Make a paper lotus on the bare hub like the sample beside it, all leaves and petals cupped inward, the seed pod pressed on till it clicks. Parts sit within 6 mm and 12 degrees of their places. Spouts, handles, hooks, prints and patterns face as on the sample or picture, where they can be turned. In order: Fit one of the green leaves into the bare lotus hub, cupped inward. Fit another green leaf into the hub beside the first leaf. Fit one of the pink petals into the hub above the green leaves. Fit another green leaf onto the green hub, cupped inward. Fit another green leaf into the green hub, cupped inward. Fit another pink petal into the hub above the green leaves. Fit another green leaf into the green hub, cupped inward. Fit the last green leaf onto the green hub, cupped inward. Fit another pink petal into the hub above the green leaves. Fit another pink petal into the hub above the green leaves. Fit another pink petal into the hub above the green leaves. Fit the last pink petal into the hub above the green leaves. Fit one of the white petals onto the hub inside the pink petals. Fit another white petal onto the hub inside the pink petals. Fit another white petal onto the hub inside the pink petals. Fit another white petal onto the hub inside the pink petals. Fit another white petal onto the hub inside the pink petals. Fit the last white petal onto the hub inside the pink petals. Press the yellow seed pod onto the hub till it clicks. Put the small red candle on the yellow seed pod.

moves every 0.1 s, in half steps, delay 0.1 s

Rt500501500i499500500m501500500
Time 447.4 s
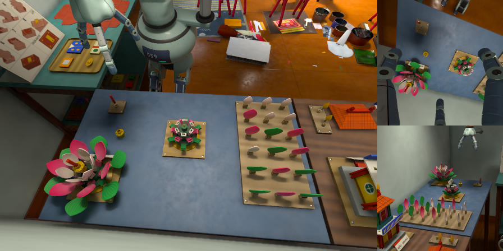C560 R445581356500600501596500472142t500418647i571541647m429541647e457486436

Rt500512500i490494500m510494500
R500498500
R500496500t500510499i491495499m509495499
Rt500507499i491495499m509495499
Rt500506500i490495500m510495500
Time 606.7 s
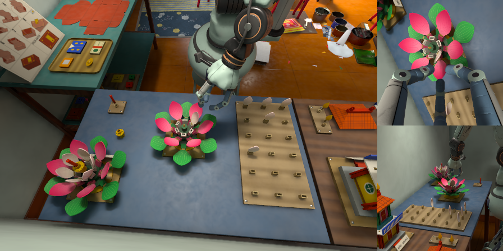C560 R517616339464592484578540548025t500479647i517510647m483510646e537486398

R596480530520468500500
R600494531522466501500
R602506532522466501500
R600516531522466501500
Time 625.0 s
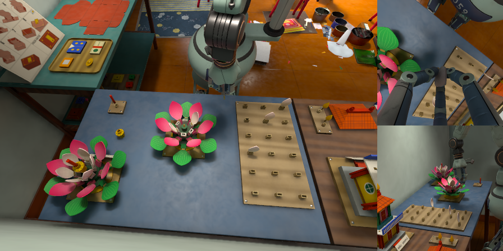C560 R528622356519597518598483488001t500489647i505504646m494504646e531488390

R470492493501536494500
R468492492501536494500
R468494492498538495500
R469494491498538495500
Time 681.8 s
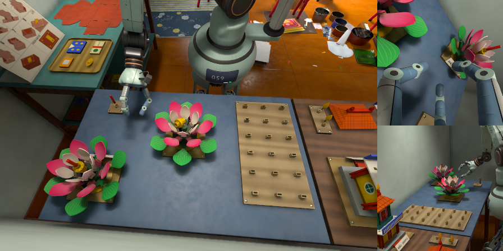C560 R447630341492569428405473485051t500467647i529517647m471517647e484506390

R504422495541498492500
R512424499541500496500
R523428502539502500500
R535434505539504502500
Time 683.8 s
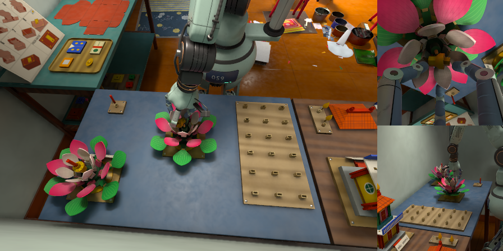C560 R488632335476597499406476476051t500467647i529517647m471517647e523496376

hold
R500500500
R500502500
R500506500
R500510500
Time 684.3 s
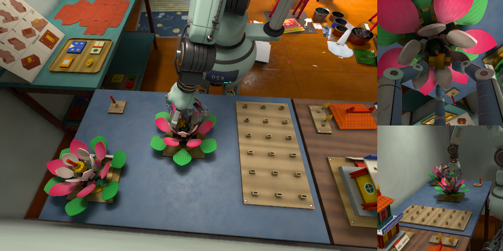C560 R488632335476597498406476476051t500467647i529517647m471517647e523497376

R500512500
R500512500
R500510500
R499510502
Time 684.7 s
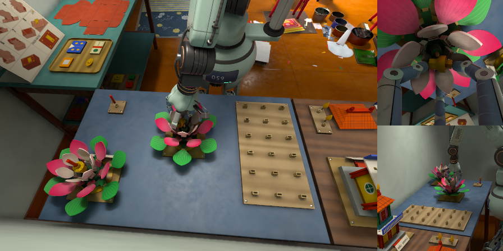C560 R488635335476597498406476476051t500467647i529517647m471517647e522498374

R497508501497500503500
R496508500496498505500t500497501
hold
Rt500496501
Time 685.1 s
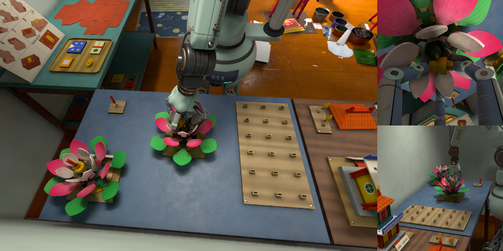C560 R488636334475597496406474476050t500469646i529517647m471517647e522498373

hold
Rt500495501
Rt500504501i496498500
Rt500502502
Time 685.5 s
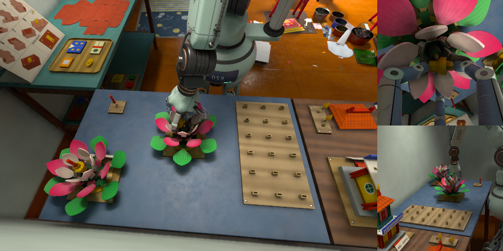C560 R488636334475597496406474476049t500469646i528516647m471517647e522498373

Rt500502502i496498500
R499502502t500504501i496498500
Rt500504500i495497499
Rt500504498i495496498
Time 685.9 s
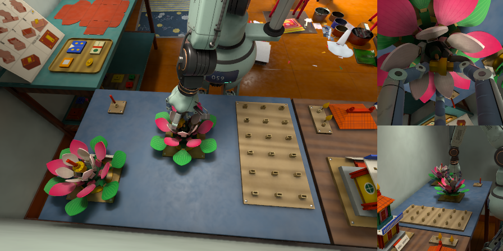C560 R488636334475597496406474476046t500472648i526516648m471517647e522498373

Rt500501498i495495498
Rt500499499i495494498
Rt500499498i496494498
Rt500500498i496494498
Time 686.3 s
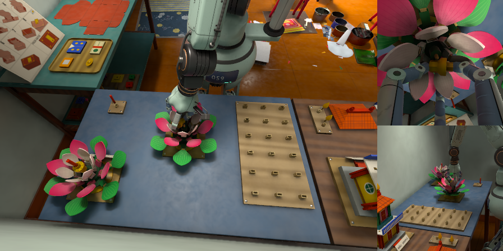C560 R488636334474597496406474476046t500470647i526515647m471517647e522498373

Rt500502498
Rt500504500i495495498
Rt500503501
hold
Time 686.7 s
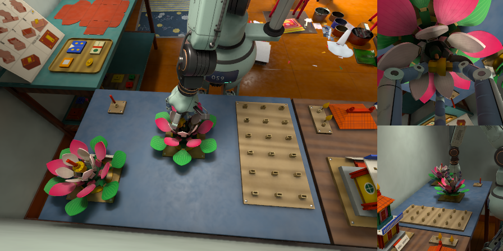C560 R488636335474597496406474476046t500470646i526515647m471517647e522498373

hold
Ri498499500
Ri497499500
Ri496498499
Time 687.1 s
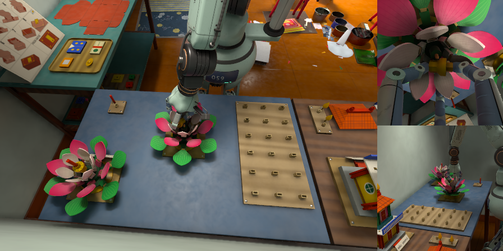C560 R488636334475597496406474476046t500471647i526516647m471517647e522498373

Rt500502500i495496498
hold
Ri496495498
R497500501t500502500i496494498
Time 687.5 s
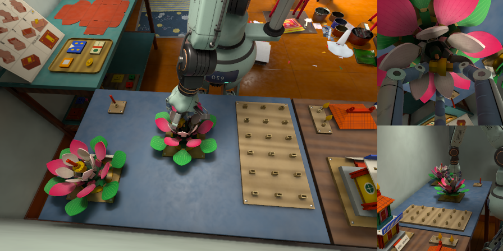C560 R488636334475597496406474476046t500471647i525515647m471517647e522498373

R497498501i496493498
R498496499i497493498
R500494500t500503500
R501492498t500503500
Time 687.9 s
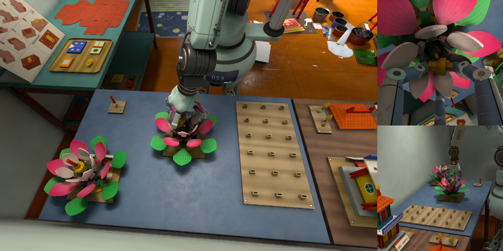C560 R488635334474597496406474476047t500469648i526514647m471517647e522498374

R503488499t500503500i495495498
R503486499i495497498
R503488499t500503500i494498498
R500494500i494498498
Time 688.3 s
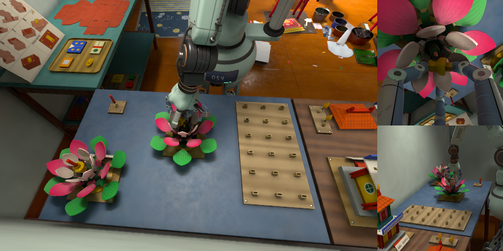C560 R488633334474597496407474476046t500469648i525515647m471517647e523496376

hold
hold
hold
R500490500
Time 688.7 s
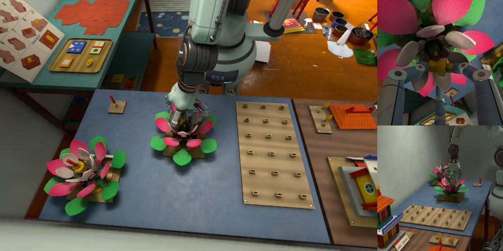C560 R488632334474597496407474476046t500469649i524516646m471517647e523496376

R497476501
R496460505
R493450506
R485446504500498500500
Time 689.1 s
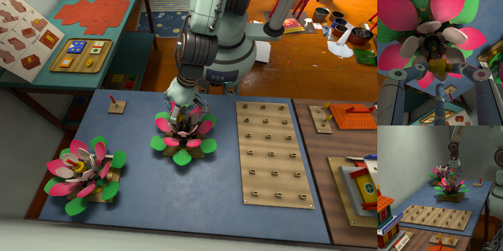C560 R487623335474597496407474475046t500469649i524516646m471517647e525493382

R473452501503496499500
R451466498505488498500
R431484493508482497500
R414508492511474496500
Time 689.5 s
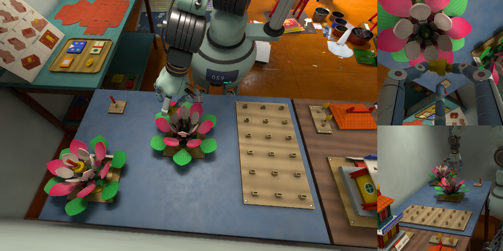C560 R478617335476597497408477467046t500469649i524516646m471517647e523491386

R405530493511470496500
R405550493508468497500
R408562494506466496500
R412572496504464495500
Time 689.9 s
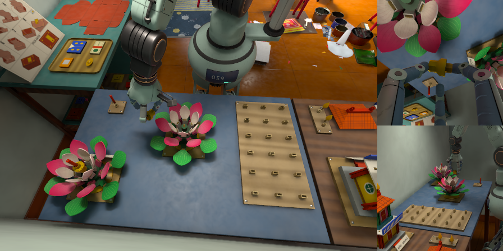C560 R458627333481598498418483445046t500469649i524516646m471517647e509500376

R417576496503464497500
R420578497503464499500
R426578498500466500500
R433574499499470502500
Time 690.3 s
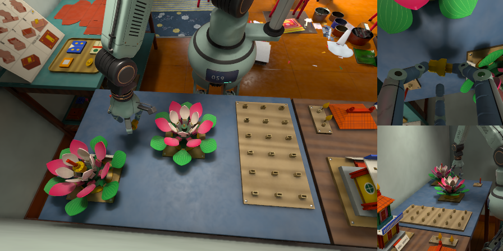C560 R439645332485599495436486424046t500469649i524516646m471517647e493514369

R442570498499474502500
R457562498499484502500
R472552499
R487540501
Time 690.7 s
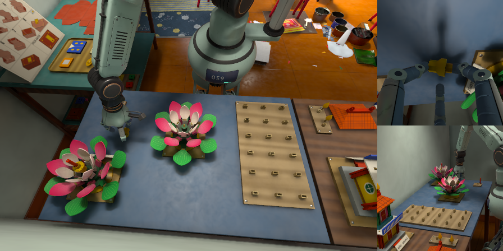C560 R430657332485599494444486418046t500469649i524516646m471517647e483526366

R496528500
R500516500
R503508499
R503504499
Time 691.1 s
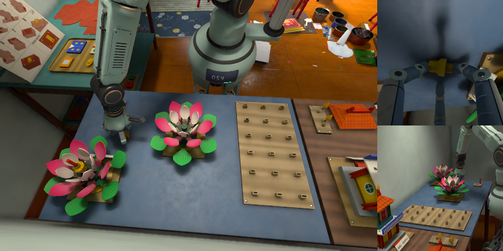C560 R430661332484599493444486418046t500469649i524516646m471517647e481528365

hold
hold
hold
Rt500501500i501499500
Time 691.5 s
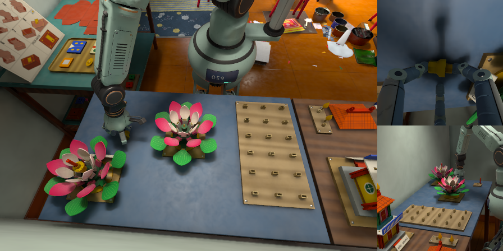C560 R430661332484599493444486418046t500469649i523516646m471517647e481529365

R499502502t500501500i500500501
Rt500498500i502501500m498501500
R500500500t500495500i503502500m496502500
Rt500488499i509504500m491505500
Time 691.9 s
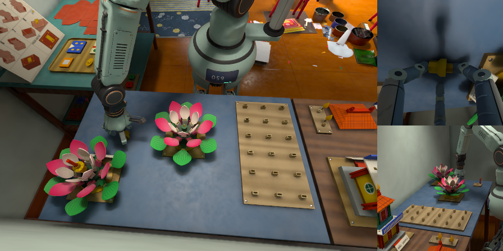C560 R430662332484599493444486419050t500467649i525517647m469517647e481529365

R500500500498500499500t500492498m495503500
R501498503494510495500t500497498i506502500m500501500
R503496503491520490500t500501499m502499500
R505496504488526488500i501499500
